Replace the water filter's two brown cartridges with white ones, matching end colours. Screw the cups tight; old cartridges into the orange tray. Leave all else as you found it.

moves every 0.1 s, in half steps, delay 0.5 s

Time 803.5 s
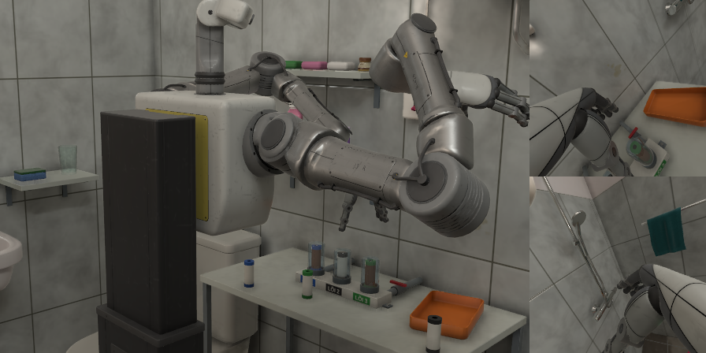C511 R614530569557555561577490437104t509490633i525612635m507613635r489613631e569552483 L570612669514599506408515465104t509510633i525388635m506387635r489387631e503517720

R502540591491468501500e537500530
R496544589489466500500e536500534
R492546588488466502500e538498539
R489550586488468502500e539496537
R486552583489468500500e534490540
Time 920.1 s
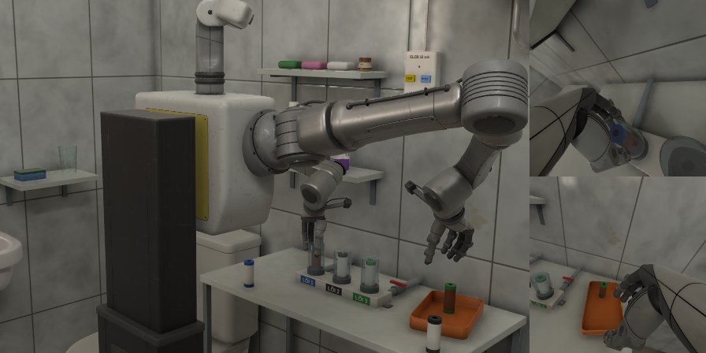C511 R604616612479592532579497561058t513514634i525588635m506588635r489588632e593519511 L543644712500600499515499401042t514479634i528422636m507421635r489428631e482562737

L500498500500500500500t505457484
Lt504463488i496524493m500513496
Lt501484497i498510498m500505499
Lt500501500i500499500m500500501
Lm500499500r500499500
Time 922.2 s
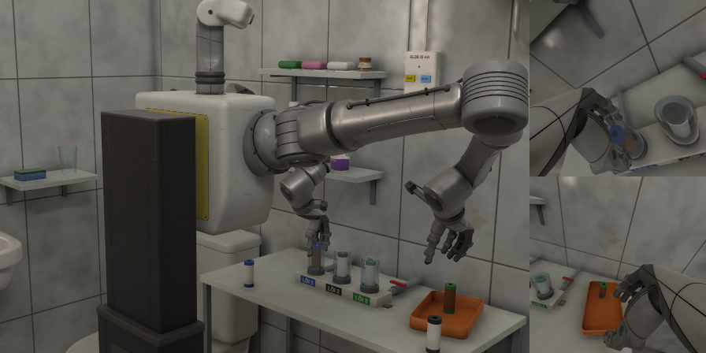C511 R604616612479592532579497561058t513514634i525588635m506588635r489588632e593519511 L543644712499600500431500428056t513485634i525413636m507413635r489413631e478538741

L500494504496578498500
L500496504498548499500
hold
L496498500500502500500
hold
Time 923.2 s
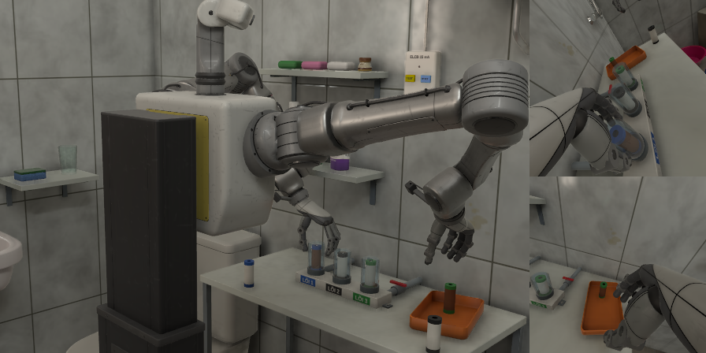C511 R604616612479592532579497561058t513514634i525588635m506588635r489588632e592519511 L543644712500600500408500539056t513485634i525413636m507413635r489413631e482518736

Lt500490499i499503499m500499499
L498500499500498500500t501483497i499507498m500501499
L498498499500478500500t501481496i499509498m500504499
L499498497500450500500t501479496i499512498m500506499r500501500
L500500496500420500500t501480496r500503500
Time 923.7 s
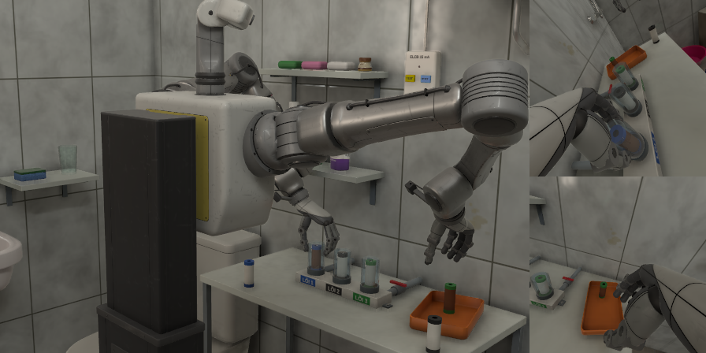C511 R604616612479592532579497561058t513514634i525588635m506588635r489588632e592519511 L543644712500600500408500538046t513481634i525420636m507420636r489421631e482518736

L499498497500400500500t501479496
L498498499501388498500t501478495
L498498499501386498500t501479496r500501500e504592506
L501498498501386498500t501479496
L501496498501386498500t501480496m500505499
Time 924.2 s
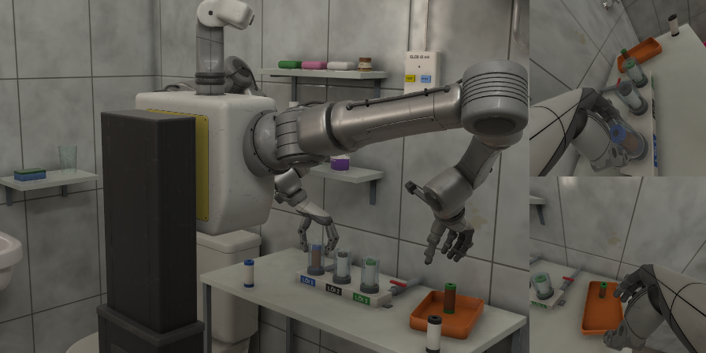C511 R604616612479592532579497561058t513514634i525588635m506588635r489588632e592519511 L543644712499600500401499515044t514480634i525420635m507420635r489421631e478521738

L501496498503384499500t501479496
L500496500502384501500t501479496
L500494500502386501500t501479496
L500494500502388501500t501479496e560546460
L500494500502400501500t501479496e561510462
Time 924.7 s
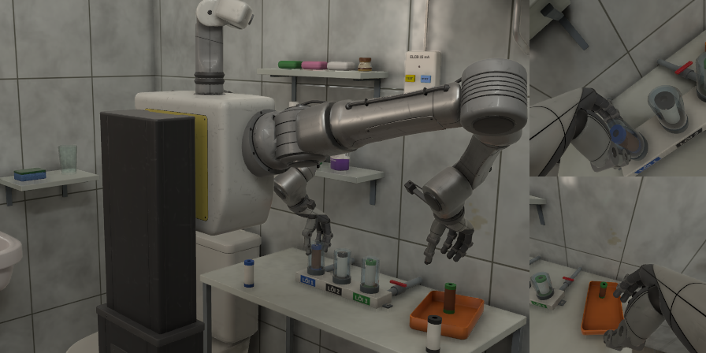C511 R604616612479592532579497561058t513514634i525588635m506588635r489588632e593519511 L543644712500600499434499425044t514480634i525420635m507419635r489424631e471544744

L500494500502420501500t501479496e553482470
L500492500502450501500t501480496e536478480
Lt501480496m499506499
Lt501480495
Lt501480495
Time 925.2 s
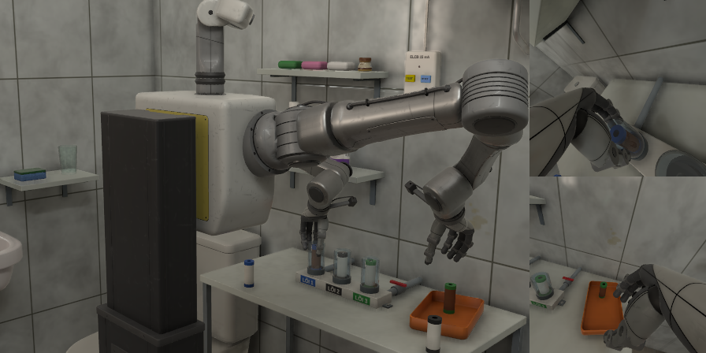C511 R604616612479592532579497561058t513514634i525588635m506588635r489588632e593519511 L543644712500600500537500407044t514479634i525420635m507419635r489424631e489559733

Lt501483496i499510498m500505498
L500496500t500493499i500504499m500502499
L500500500t500500501i500499500m500499500
Lt500501500r500499500
L497500501499502497500m500499500r500498500
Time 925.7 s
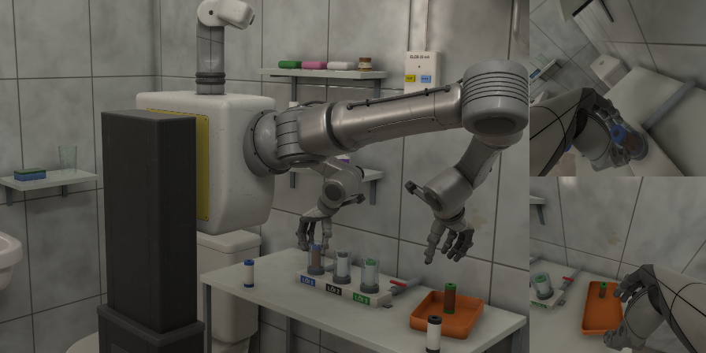C511 R604616612479592532579497561058t513514634i525588635m506588635r489588632e592519511 L543644712499600500556500417044t514479634i525419636m506419636r489424631e493556731

L497500501499524497500t500501500i500499500m500499500
L497500501500550500500t500502500i500498500m500498500r500497500
L498498499500578500500t499506500i500494500m500495500r500493500
L496498498500600500500i500496500r500491500
L496496500500610500500t500503500m500498500
L496496500500612500500r500496500
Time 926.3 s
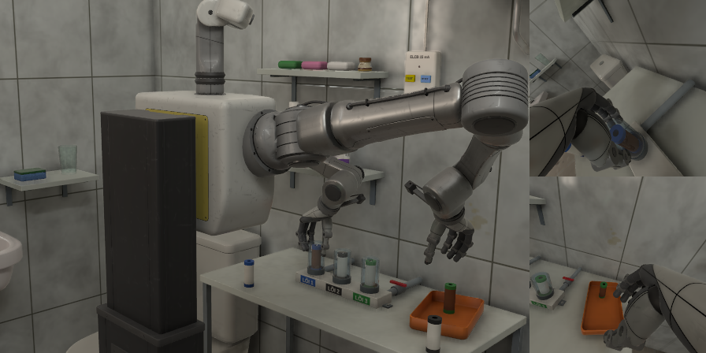C511 R604616612479592532579497561058t513514634i525588635m506588635r489588632e593519511 L543644712500600500554500416048t513481634i525417636m506417636r489423631e493556731

L496498500501614498500t500499500
L496498498499614497500
L496498498498612499500
L496498500498612499500e459440511
L497498503498614499500e475440503
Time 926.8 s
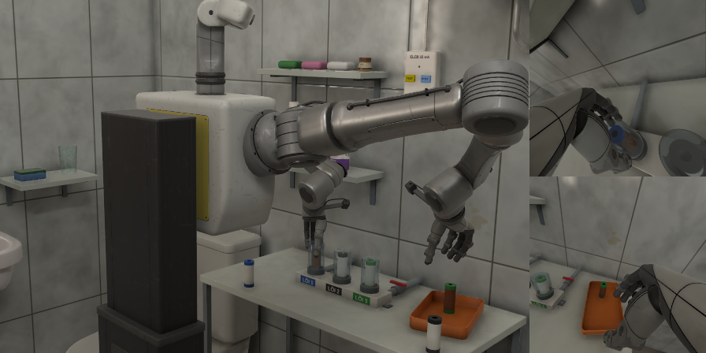C511 R604616612479592532579497561058t513514634i525588635m506588635r489588632e593519511 L543644712500600500486500401058t512486634i525413636m506413636r489414631e488546736

L497498501498612499500e507438488
L499496502498596499500
L501496503498578499500
L500496504498548499500
hold
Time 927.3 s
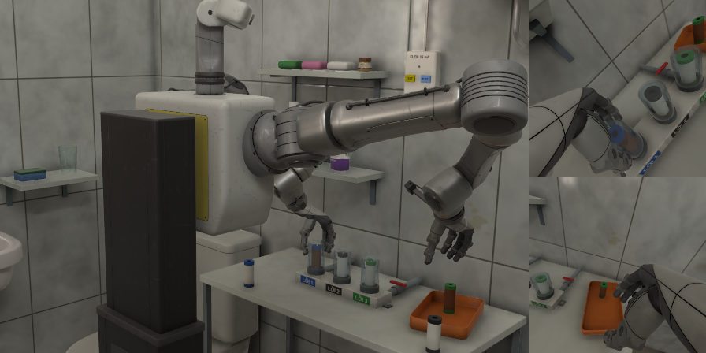C511 R604616612479592532579497561058t513514634i525588635m506588635r489588632e593519511 L543644712499600501408500461056t513486634i525413636m506413636r489413631e473532742

L495498502
hold
L498498499500500500500t500499500i500501500m501501500r500501500
Lt501495500i500505500m501505500r500505500
Lt501492500i500508500m500508500r500508500
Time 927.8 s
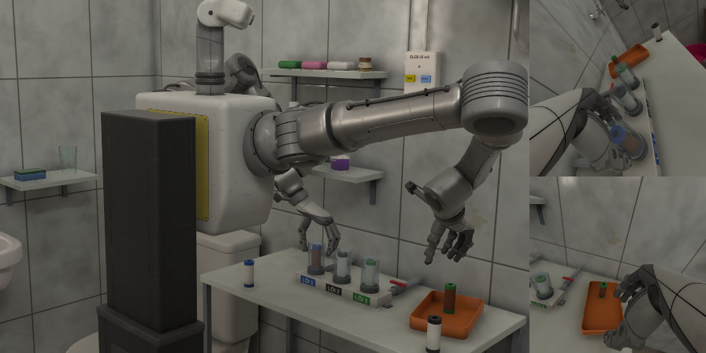C511 R604617612479592532579497561058t513514634i525588635m506588635r489588632e592519511 L543644712500600501408500538056t513486634i525413636m506413636r489413631e482518736

L498498499500498500500t502490500i500510500m500505500r500510500
Lt500501500i500506500m500506500r500505500
Lt500498499i500502499m500502499r500505500
L497498501500496500500t501490498i499505499m500504499
L497500501500476500500t502481496i499509498m500505498
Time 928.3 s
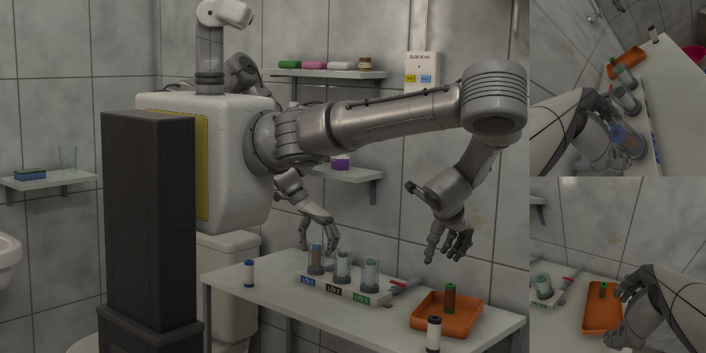C511 R604616612479592532579497561058t513514634i525588635m506588635r489588632e592519511 L543644712500600500408500539054t513485634i525414636m507415636r489414631e482518735

L498498499500450500500t502478496i499511498m500506498
L497500497500422500500t502478496
L496498498500400500500t502478496i499511498m500506499r500501500
L496496500501390498500t502478496e452608528
L498498499501386498500t502479496
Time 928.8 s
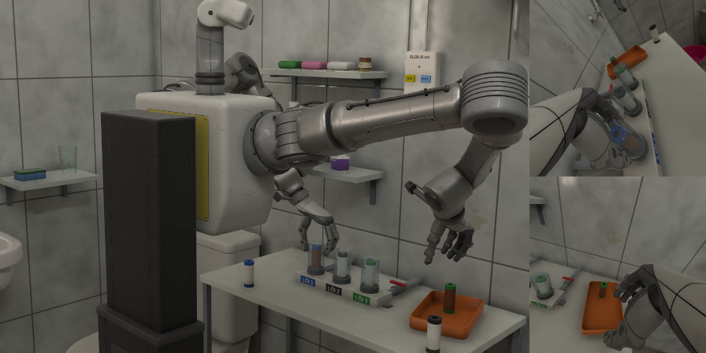C511 R604616612479592532579497561058t513514634i525588635m506588635r489588632e592519511 L543644712500600500407500538046t513482634i525420635m507420636r489424631e482518735

L501498498501386498500t501480496i498513497m499508498
L501496498501386498500t502480496e566558475
L501496498503386499500t502480496
L501494498502386501500t502479496m500507498
L499494497502386501500t502479496i499512498
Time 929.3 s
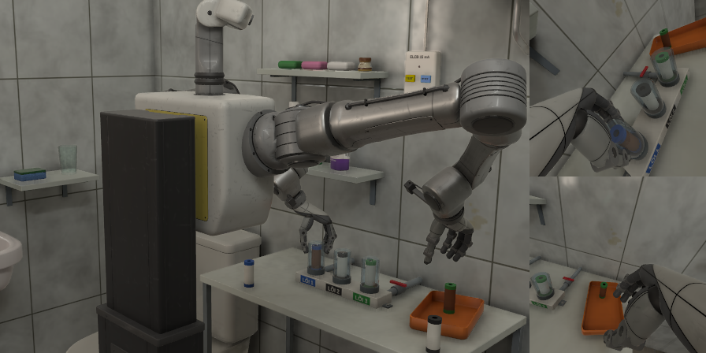C511 R604616612479592532579497561058t513514634i525588635m506588635r489588632e592519510 L543644712499600500409499458043t514480634i526420636m507420636r489426631e468541745

L499494497502388501500t502479496e564536459
L499492497502402501500t502479496e563500463
L501492498502420501500t501480496e553476470
L500492500500450500500t501480496i498513497e537480478
Lt501480496e517488490
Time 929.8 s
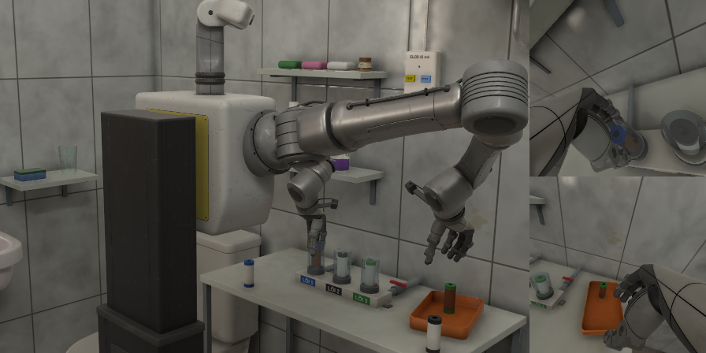C511 R604617612479592532579497561058t513514634i525588635m506588635r489588632e593519511 L543644712500600499480499402043t513480634i525421635m506421636r489426631e481553739

Lt501480496
Lt501480496
Lt501483497i499511498m500507498
L498496499t500493499i500505499m500503499
L498498499t500501500i500499500m500499500
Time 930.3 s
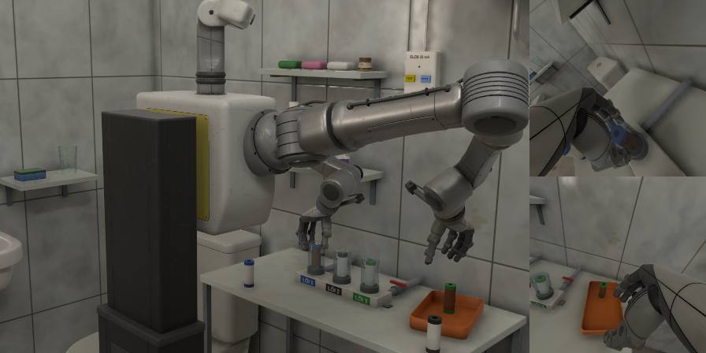C511 R604616612479592532579497561058t513514634i525588635m506588635r489588632e593519511 L543643712500600500555500417043t514480634i525420636m506420636r489426631e493555731

Lr500499500
L500500500500502500500t500501500m500499500r500498500
L498500499500524500500i500499500
L498498499500550500500t500502500i500498500m500498500r500497500
L497498501501578498500t499505500i500494500m500494500r500493500
L496498500501600498500r500489500
L496498500500610500500t500503500i500497500m500497500
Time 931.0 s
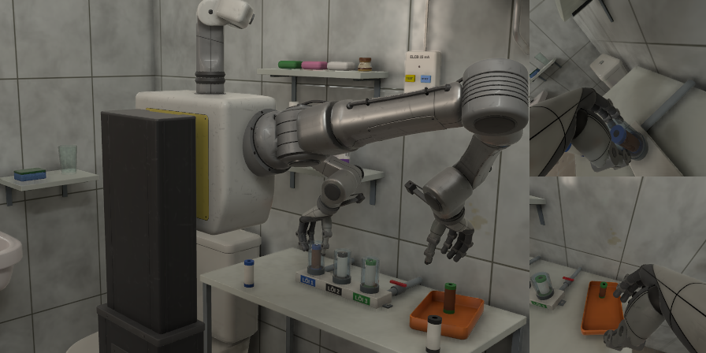C511 R604616612479592532579497561058t513514634i525588635m506588635r489588632e593519511 L543643712500600500556500417047t513481634i525418636m506418636r489426631e494555731

L496498498500614500500
L496498498500614500500
R497498501 L496498500498612499500t500499500
L496498500498612499500
L497496501499614497500e456440512
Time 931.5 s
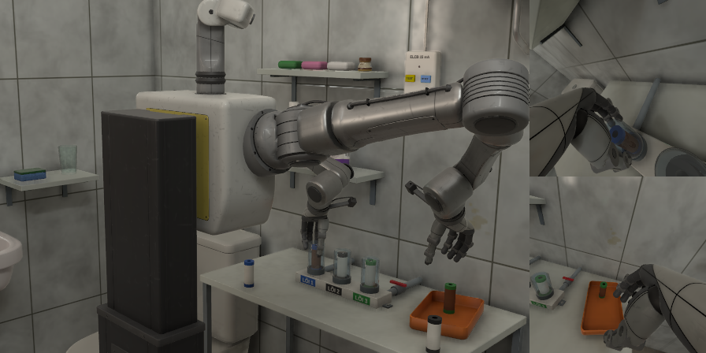C511 R604616612479592532579497561058t513514634i525588635m506588635r489588632e593519511 L543644712500600500496500400057t513486634i525413636m506412636r489416631e488544735

L496498500498614499500e472442504
L496498500497610501500e502446490
L499498502498596499500
L500496504497578497500
L498496504498548499500
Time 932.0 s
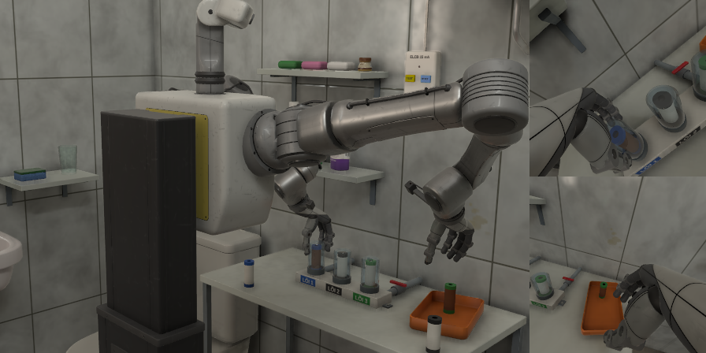C511 R604616612479592532579497561058t513514634i525588635m506588635r489588632e593519511 L543644712499600500418499443057t513485634i525413636m506412636r489413631e476534741

hold
L497498501
hold
Lt500499500i500501500m500502500r500501500
Lt501495500i500505500m500506500r500505500
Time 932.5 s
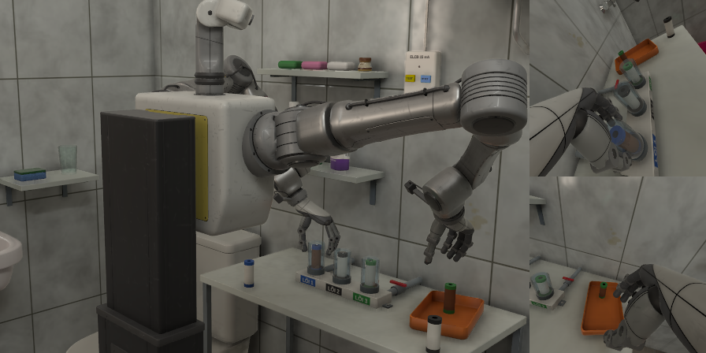C511 R604616612479592532579497561058t513514634i525588635m506588635r489588632e592519511 L543644712500600501405500531056t513485634i525413636m506412636r489413631e480519737

Lt501492500i500508500m500509500r500508500
Lt502490500i500510500m500506500
Lt500501500i500506500m500506500r500505500
Lt500498499i499503499m500502499r500506500
L498500499500496500500t501490498i499506498m500504498
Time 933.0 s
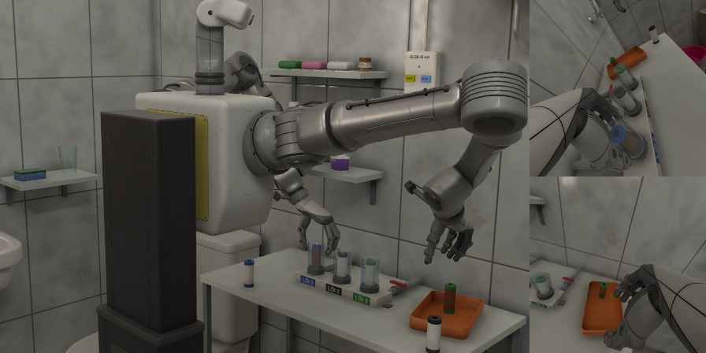C511 R604616612479592532579497561058t513514634i525588635m506588635r489588632e592519511 L543644712500600500408500539056t513485634i525413636m506413636r489413631e482517735

L498500499500476500500t502480497i499510498m500505498
L498498499499450497500t502477496i499511498m500506498
L496500498499422497500t502477495r500501500
L496498498500400500500t502477496m500506499
L496496498500388500500t502478496e460610525
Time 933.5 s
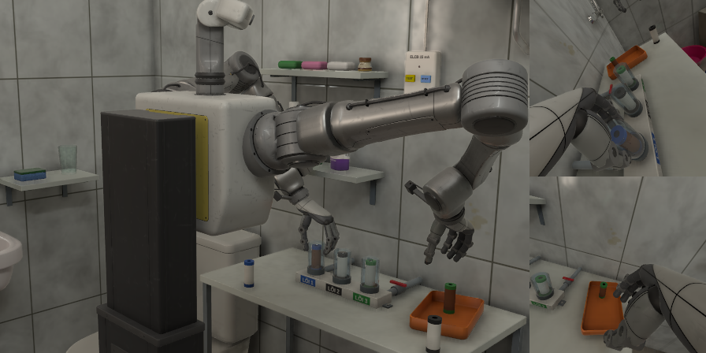C511 R604616612479592532579497561058t513514634i525588635m506588635r489588632e592519511 L543643712500600500408500539046t513483634i525420636m506420636r489422631e483517735

L498498499501386498500t501479496i499512498
L501498498501386498500t501480496m500508498
L501496498503386499500t501480496
L501496498502386501500t501479496e579556465
L501494498502386501500t501479496
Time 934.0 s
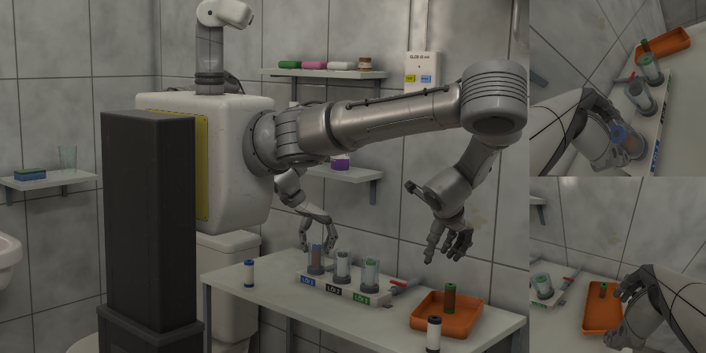C511 R604616612479592532579497561058t513514634i525588635m506588635r489588632e592519511 L543644712499600500401499487044t514480634i525421636m506420635r489426631e467533744

L501494498502386501500t501479495
L499494497502386501500t501479495e564538459
L499494497502400501500t501479495e563502463
L501492498502420501500t501479496e556476469
L501492498500452500500t501480496e536476480
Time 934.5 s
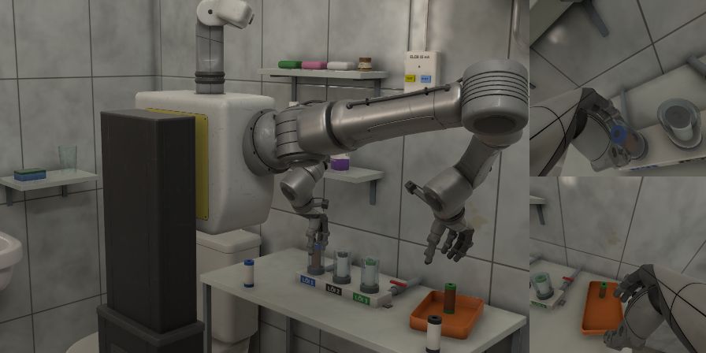C511 R604616612479592532579497561058t513514634i525588635m506588635r489588632e593519511 L543643712500600499460499408043t513480634i525421636m506420636r489426631e476552741

L500492500500480500500t501480496i498513497
Lt501480496
Lt501480496
Lt501483497i499511498m500507498
L500496500t500493499i500505499m500503499
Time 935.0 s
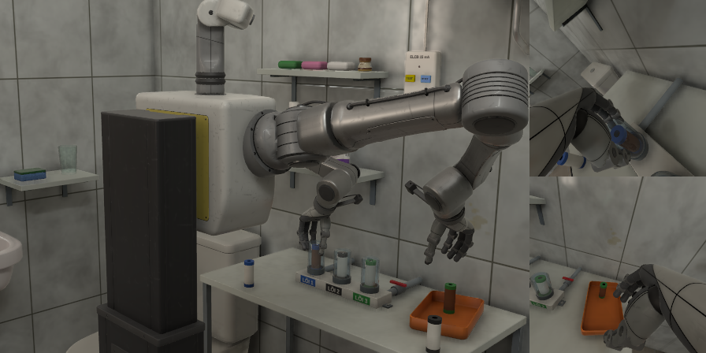C511 R604616612479592532579497561058t513514634i525588635m506588635r489588632e593519511 L543643712500600500549500413043t514480634i526420636m506420636r489426631e492557732

L500498500t500501500i500499500m500499500
L500500500501502498500r500499500
L500500500501504498500t500501500i500499500m500499500r500498500
L498498499500524500500m500499500
L498498499500550500500t500502500i500498500m500498500r500497500
L497498501500578500500t499505500i500494500m500494500r500493500
L496498500498600499500m500494499r500489500
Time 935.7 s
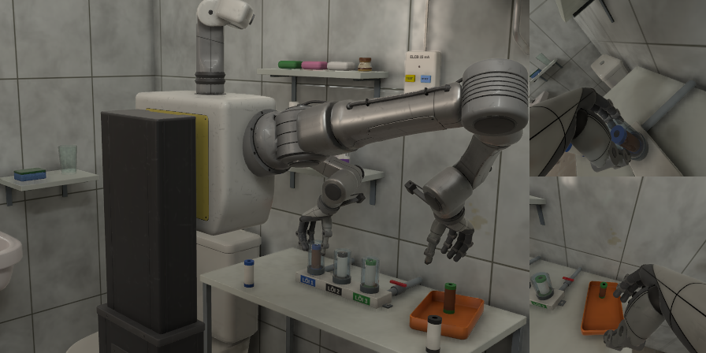C511 R604616612479592532579497561058t513514634i525588635m506588635r489588632e593519511 L543643712499600500557500418045t513481634i525419636m506419636r489426631e494556731

L496498500498610499500t500503499i500497499m500497499r500490500
L496498498501612498500t500500499
L496498498501612498500t500499500
L496498498500614500500
L497496501498612499500m500501500
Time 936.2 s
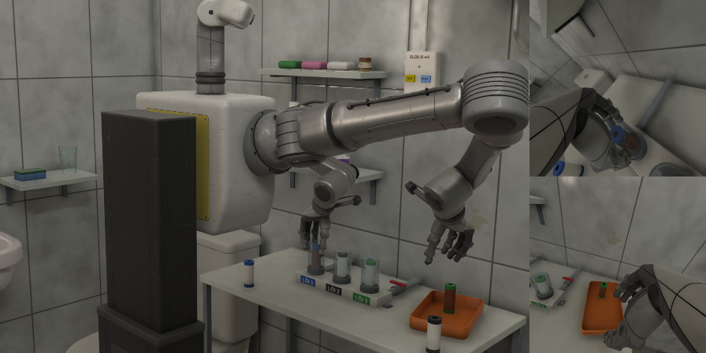C511 R604616612479592532579497561058t513514634i525588635m506588635r489588632e593519511 L543643712500600500516500401054t513484634i525414636m506414636r489421631e490548734

L496498500498612499500e453440513
L495498502498612499500e472442504
L497498501498612499500e507440488
L499496502496598498500
L501496503496578498500
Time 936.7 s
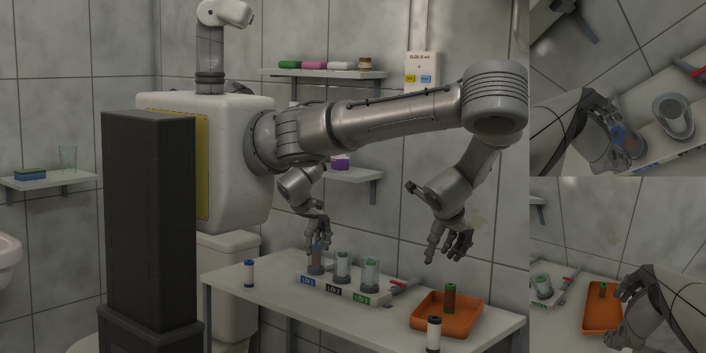C511 R604616612479592532579497561058t513514634i525588635m506588635r489588632e593519511 L543643712500600501431500428056t513485634i525413635m506412635r489413631e478537740

L498496504498548499500
hold
hold
hold
L499498502t500499500i500501500m500501500r500501500
